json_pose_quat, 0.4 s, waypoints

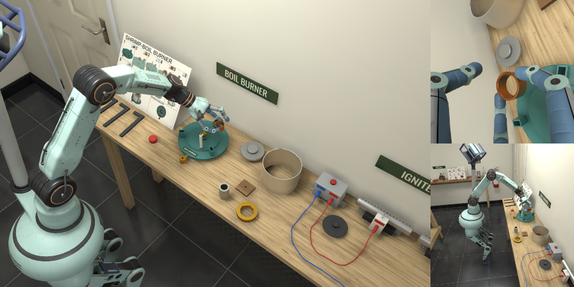R 619 -113 170, 46 -62 -64, -39 50 -77, 49, tips 0 -39 147, 23 15 148, -29 12 148. Base. Camera -105 -920 1330, 42 49 -76, 76 -66 0
{"arm": {"position": [0.619, -0.113, 0.170], "rotation": [0.133, -0.290, 0.856, -0.406], "gripper": 0.049, "thumb": [0.000, -0.039, 0.147], "index": [0.023, 0.015, 0.148], "middle": [-0.029, 0.012, 0.148]}, "base": [0.000, 0.000, 0.000]}

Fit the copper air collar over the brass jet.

{"arm": {"position": [0.607, -0.036, 0.142], "rotation": [0.138, -0.305, 0.852, -0.402], "gripper": 0.034, "index": [0.013, 0.012, 0.144], "middle": [-0.019, 0.011, 0.146]}}
